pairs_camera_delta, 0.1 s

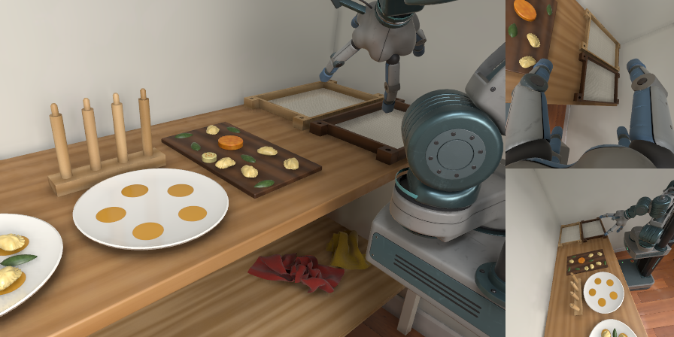R 230 -204 809, 7 24 97, 97 -26 0, 160, tips 0 -93 158, 93 0 158, 0 93 158, -93 0 158. Base. Camera 435, 4 -89 -45

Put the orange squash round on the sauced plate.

position x=+0 y=+0 z=+0 | base forward=+41 left=+1 turn_left=+3.8
